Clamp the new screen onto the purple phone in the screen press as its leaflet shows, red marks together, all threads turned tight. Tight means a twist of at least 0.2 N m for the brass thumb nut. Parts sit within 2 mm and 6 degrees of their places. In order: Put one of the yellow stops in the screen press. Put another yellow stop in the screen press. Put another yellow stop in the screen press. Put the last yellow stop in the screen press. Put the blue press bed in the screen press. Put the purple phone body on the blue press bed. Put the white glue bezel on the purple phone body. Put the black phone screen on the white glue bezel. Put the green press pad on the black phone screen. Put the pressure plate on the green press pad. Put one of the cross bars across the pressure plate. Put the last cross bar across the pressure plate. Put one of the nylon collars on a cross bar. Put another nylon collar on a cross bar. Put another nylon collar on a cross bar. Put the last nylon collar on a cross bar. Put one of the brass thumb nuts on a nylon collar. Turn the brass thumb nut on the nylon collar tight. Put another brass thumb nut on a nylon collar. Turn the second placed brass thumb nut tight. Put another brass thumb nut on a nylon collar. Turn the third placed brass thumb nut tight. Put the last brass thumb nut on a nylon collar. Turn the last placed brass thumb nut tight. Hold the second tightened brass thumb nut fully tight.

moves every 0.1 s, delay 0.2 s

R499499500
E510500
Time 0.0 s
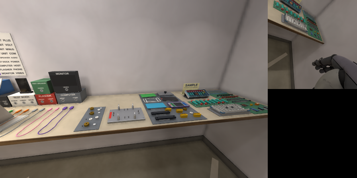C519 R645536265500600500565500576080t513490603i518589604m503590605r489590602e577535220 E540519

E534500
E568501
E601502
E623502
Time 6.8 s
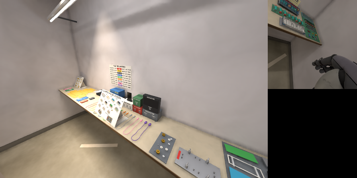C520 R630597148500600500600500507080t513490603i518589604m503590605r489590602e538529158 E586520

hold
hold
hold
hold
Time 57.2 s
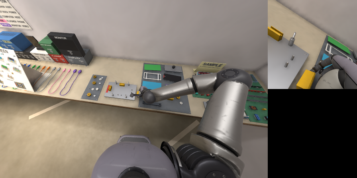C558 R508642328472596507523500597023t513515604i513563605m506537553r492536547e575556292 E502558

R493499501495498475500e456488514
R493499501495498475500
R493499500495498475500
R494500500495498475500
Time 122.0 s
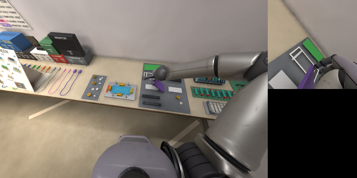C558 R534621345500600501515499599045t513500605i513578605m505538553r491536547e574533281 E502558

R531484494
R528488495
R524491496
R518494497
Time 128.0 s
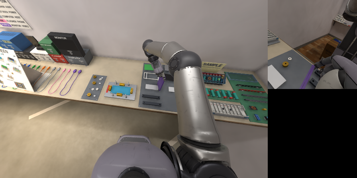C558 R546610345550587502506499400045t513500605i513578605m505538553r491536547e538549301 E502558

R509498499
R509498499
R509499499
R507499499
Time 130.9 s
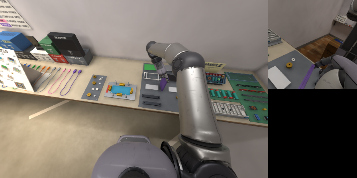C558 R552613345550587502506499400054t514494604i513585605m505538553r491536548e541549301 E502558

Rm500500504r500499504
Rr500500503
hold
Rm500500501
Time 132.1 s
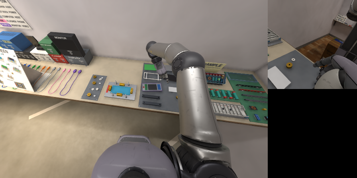C558 R552612345550587502506499400059t513491604i513588604m505536562r492534555e541549301 E502558

R498501498499484504500
R498501497498475508500
R497502497497470511500
R497501497495465514500e511474489
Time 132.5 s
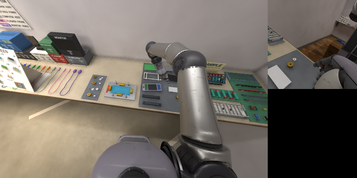C558 R552613344548587505512499401060t513490603i513589604m505536562r492534555e541547300 E502558

R497502498492462516500
R497501499489458517500
R496502499487456517500
R496501500485453515500
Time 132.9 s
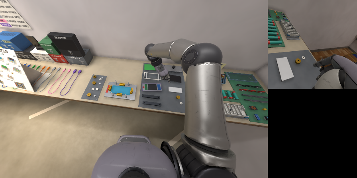C558 R550614344532593515546499411060t513490603i513589604m505536562r492534555e545540297 E502558

R495502500485452512500
R494503500485450508500
R493505500487448505500
R493507499491447502500e510487489
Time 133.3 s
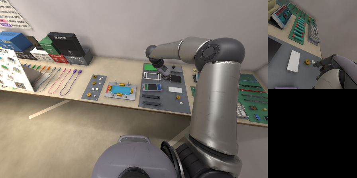C558 R549615344508599510583499445060t513490603i513589604m505536562r492534555e551535293 E502558

R493511499495447501500
R493514499498447500500
R493517498499448500500
R492519498500448500500
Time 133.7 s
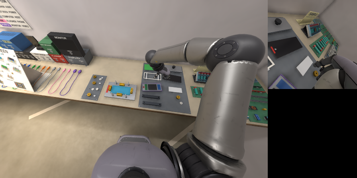C558 R547617344501600501600499499060t513490603i513589604m505536562r492534555e554531290 E502558

R492521498500449500500
R492522498500450500500
R493522498500452500500
R493522498500454500500
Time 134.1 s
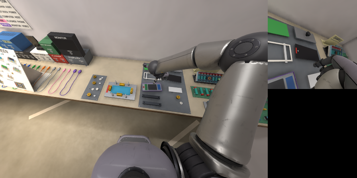C558 R545623344501600500584499554060t513490603i513589604m505536562r492534555e559529287 E502558

R494521498500457500500
R494519498500460500500
R494517499500463500500
R495514499500467500500
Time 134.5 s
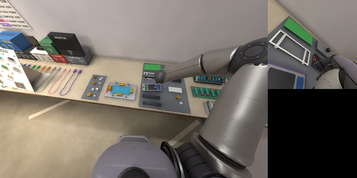C558 R543630344501600500546499589060t513490603i513589604m505536562r492534555e565531285 E502558

R496511499500472500500
R497506499500481500500
hold
hold
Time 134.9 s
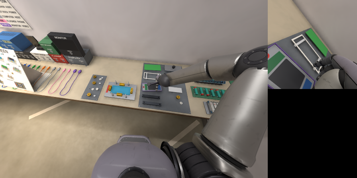C558 R541636344501600500510499600060t513490603i513589604m505536562r492534555e571534284 E502558

hold
hold
R500503501
R500508502
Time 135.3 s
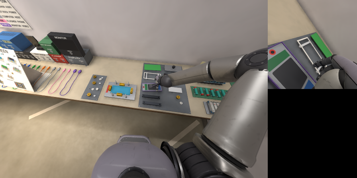C558 R541636344500600501501499600060t513490603i513589604m505536562r492534555e572535284 E502558

R500514502
R499517502
R499517500
R499515500t499505501i499496501
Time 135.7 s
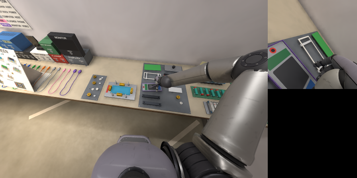C558 R541639345500600500501500600060t513490603i513589604m505536562r492534555e572537285 E502558

R499510499t499513501i499488501
Rt500513501i500488501
Rt500504500i500494500
Rt500507502i500491502m500500499r500500499
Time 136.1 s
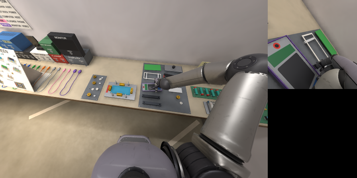C558 R541644345500600500501500600048t512497605i512580606m505536562r492534555e573541287 E502558

Rt501522502i501477502m500500497r500500497
Rt502534500i502467499
Rm500500497
Rt502534499i503466497m500500497r500500498
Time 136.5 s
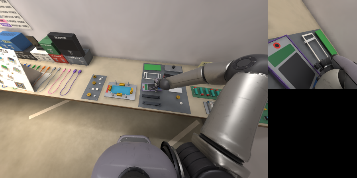C558 R541644345500600501501499600046t512499606i512578606m505536560r492534553e573542287 E502558

Rr500500498
Rm500500497r500500498
hold
Rt502535498m500500497r500500498
R499493500
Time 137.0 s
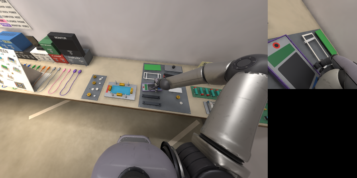C558 R541644345500600501501499600045t512499606i514578607m505536556r492534550e573542287 E502558

R499482500500500501500e501487492
R499468500m500501499r500501498e497475487
R499458499e492465482
R497451498500501500500e485459480
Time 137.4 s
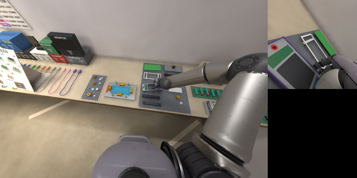C558 R541641345500600501501499600045t512499606i514578607m505536554r492534549e573540286 E502558

R493449496e478456478
R485452492500503499500t503534498r500501500
R475459486500504500500
R464469479500506500500
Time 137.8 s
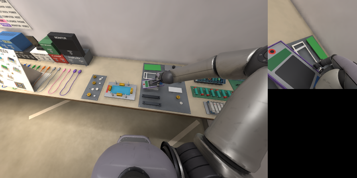C558 R540627344499600501502499600045t512499606i514578607m505537553r492535547e570529281 E502558

R457479475500507500500
R452488474500508499500t504534498i500467496
R448493476500507499500
R445495482500506500500e463494507
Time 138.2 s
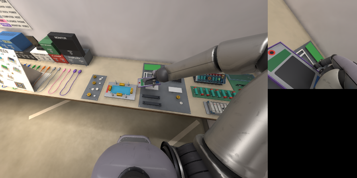C558 R529617338500600501508499600045t512499606i514578607m505537553r492536547e561518276 E502558

R442496489e461499509
R441497496e460503511
R440499502499501500500e459506512
R440499505t500534498i504467497
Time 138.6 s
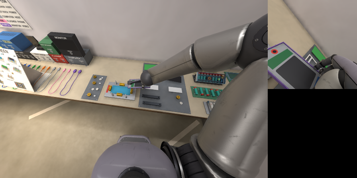C558 R512616333500600501515499599045t515500606i511578606m505537553r492536547e549516277 E502558

R440500507
R444504507500500501500
R450512506
R461520504
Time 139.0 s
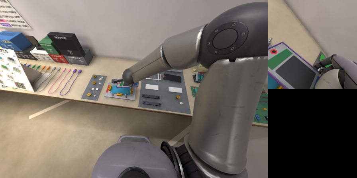C558 R494616335501600500515500599045t514500606i512578606m505537553r492536547e536518281 E502558

R474526502t500534498
R486524501
hold
R499507500
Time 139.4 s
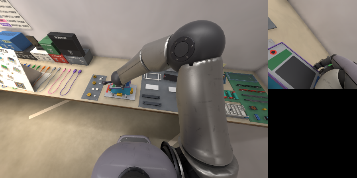C558 R482622337500600500515500599045t513500606i512578606m505537553r492536547e526524286 E502558

hold
hold
hold
hold
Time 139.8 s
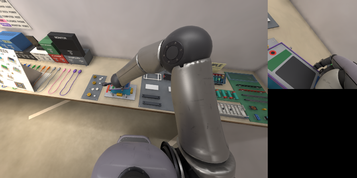C558 R481625337500600500515500599045t512500606i512578606m505537553r492536547e523527287 E502558

hold
R500499499
hold
hold
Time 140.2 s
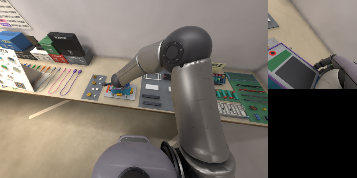C558 R481625337500600500515500599045t512500606i512578606m505537553r492536547e523527287 E502558

R500500499501502500500
R500502499501503500500
R500510499e499509507
R500519500e502517513
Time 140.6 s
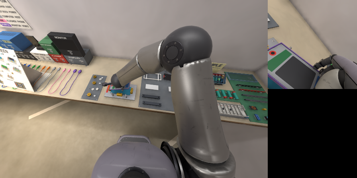C558 R481625337500600501516499599045t512500606i512578606m505537553r492536547e523527287 E502558

R499527500e501523516
R500530500e502526518
R500530499e503528518
R500528499500500500500e502526515
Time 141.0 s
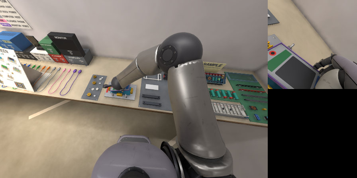C558 R481631337500600501518499598045t512500606i513578606m505537553r492536547e523531290 E502558

R500524499
R500519499
R499512499
hold
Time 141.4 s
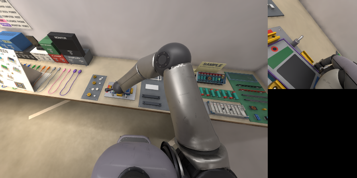C558 R481640337500600501518499598045t512500606i513578606m505537553r492536547e523539295 E502558

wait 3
R500501498t502525500i502474499
Rt500508501i500491501
Rt500499500i500501500
Rt500498500i500502500
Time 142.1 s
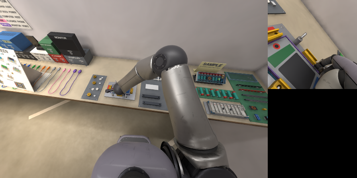C558 R481643337500600501518499598045t512500606i513579606m505537553r492536547e523541296 E502558

R500500499t500498500
hold
hold
hold
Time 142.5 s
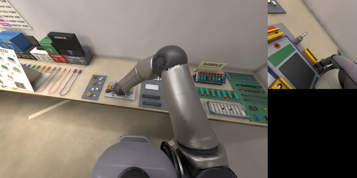C558 R481643337500600501518499598050t511497605i513582606m505537553r492536547e523541296 E502558

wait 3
R500497499i499498501
R500487499
R500475499
R500464500
R499461499i500502500m500499502r500499502
R499469499t501498499i501504499m500500505r500499504
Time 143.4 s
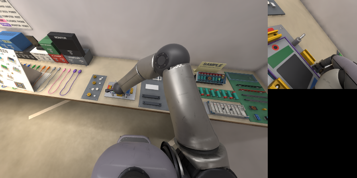C558 R481640337500600501518499598049t512497605i512581606m505537553r492536547e524539295 E502558

R499482499t501497499i501504499m500499506r500499505
Rt501496499i501504499m500500505r500499505
Ri500504499m500500504r500499504
Rm500500503
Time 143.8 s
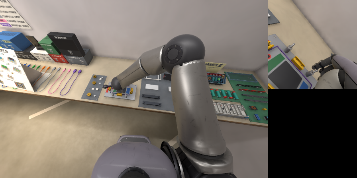C558 R481630337500600501518499598051t512496605i513582606m505537557r492535551e526533292 E502558

hold
Rm500500502r500500501
Rt500499500i502501500m499501510
Rt500498500i505502500m499511529
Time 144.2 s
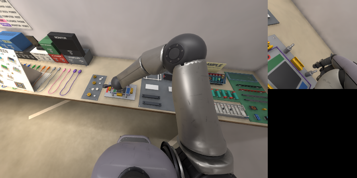C558 R481629337500600501518499598056t513493604i513586605m505536562r492534555e527532292 E502558

Rt500497499i506503499m499535539
Ri505503499m501546531
Rm501538514
Rm501524502
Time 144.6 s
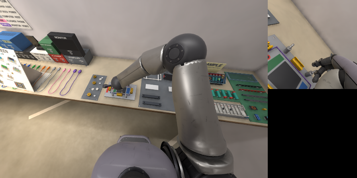C558 R481629337500600501518499598068t513491604i518587605m504556599r492534555e527532292 E502558

hold
hold
hold
hold
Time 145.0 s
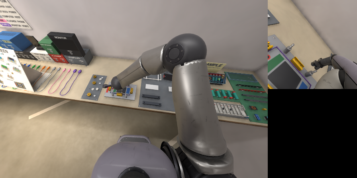C558 R481629337500600501518499598080t513490603i520586605m505589605r492534555e527532292 E502558

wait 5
R514500507t500509501i500497500m500495500
R529500516i500489500m500488500
R547501525t500508501m500488500
R558501531499499500500t500506500m500495500
R565501534t500505500m500496500
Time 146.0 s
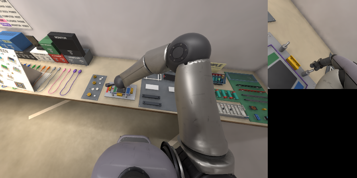C558 R486629339500600501518499598069t513497604i519578607m505581605r492534555e529532292 E502558

R567501535t500509500i500499500m500495500
R568501536500499500500t500502500i500501500m500498500
R568501536
R568502536501499499500
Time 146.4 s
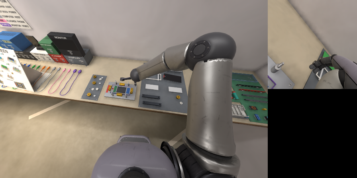C558 R506630350500600500517500599057t513505604i519575605m505575605r492534555e542532293 E502558

R567503535
R565507534
R561511532
R553514528
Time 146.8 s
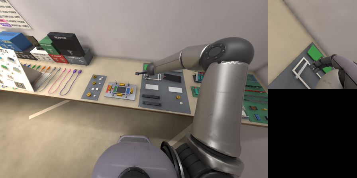C558 R528631361500600500516500599059t513504604i519576605m505576605r492534555e553535292 E502558

R543515523
R527510515
R514505507
R504501502
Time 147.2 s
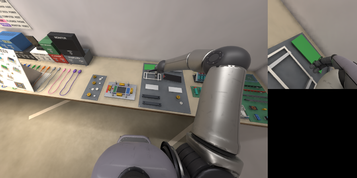C558 R545635370500600500516500599059t513504604i519576605m505576605r492534555e559541294 E502558

hold
hold
hold
hold
hold
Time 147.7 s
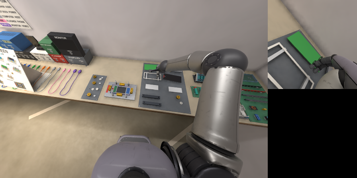C558 R547636371500600501516499599059t513504604i519576605m505576605r492534555e560543294 E502558

R498499499
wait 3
R499502499
R499507499
R499513499
R499517499500499500500
R499516500
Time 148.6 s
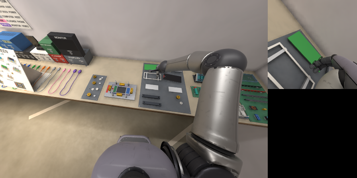C558 R547637371500600501516499599059t513504604i519576605m505576605r492534555e560543295 E502558

R499513500t500505500i500496500m500496500
R499508500i500495500m500495500
Rt500505500m500495500
Rt500505500i500495500m500495500
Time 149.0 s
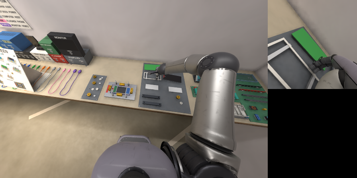C558 R547642371500600501515499599058t513504604i519575605m505575605r492534555e560547296 E502558

hold
Rt500501500i501500500m500499500
Rt500509500i500497500m500496500r500500499
Rt501517499i500493500m500493500r500500497
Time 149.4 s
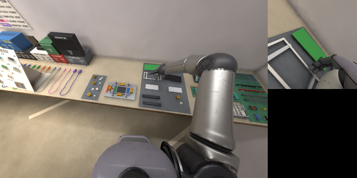C558 R547643372500600501515499599053t513506604i520571605m505573605r492534555e560547297 E502558

Rt501522497i499490499m500489498
R499498498
R499489498r500500498
R496478497m500489499r500500498
R490466495r500500498
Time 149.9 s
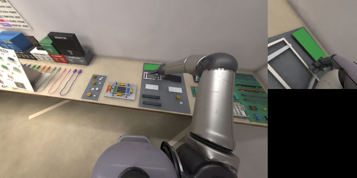C558 R547643372500600501515499599052t512508604i520571605m505573605r492534553e560547297 E502558

R483463490
R477467486r500500498
R473475484
R470484483e493483493
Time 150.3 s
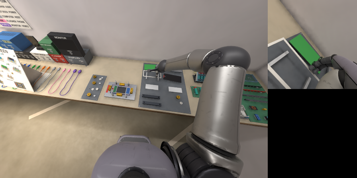C558 R544633370500600501515499599052t511508604i520571605m505573605r492534550e559541294 E502558

R467490482r500501498
R465493481
R462494479
R459494477
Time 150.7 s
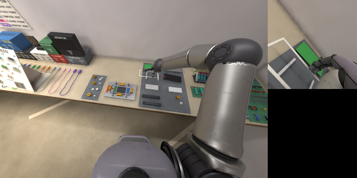C558 R534628365500600501515499599052t511508604i520571605m505573605r492534548e557535291 E502558

R454495474r500501499
R449496472
R445496470
R442497468
